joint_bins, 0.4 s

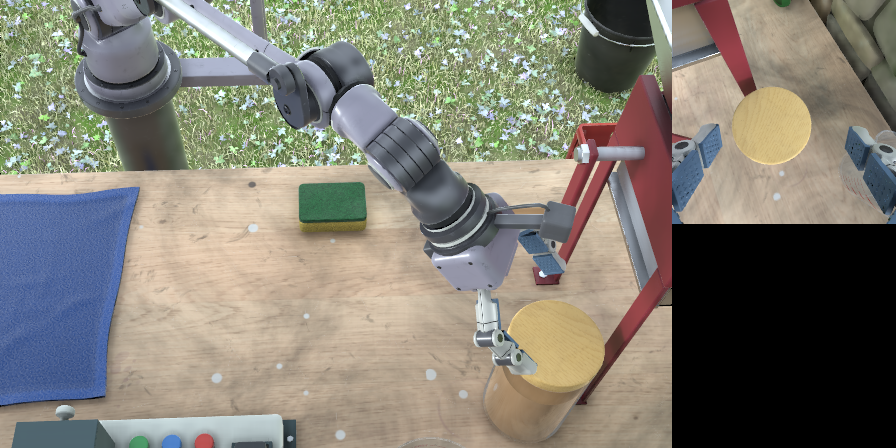R joints -36 52 77 23 54 -37, 573 515 239, 28 61 -74, 91 -42 1, 106. Camera 911 299 915, -56 2 -83, 4 100 0

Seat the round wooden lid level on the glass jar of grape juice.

135 114 130 133 131 120 255
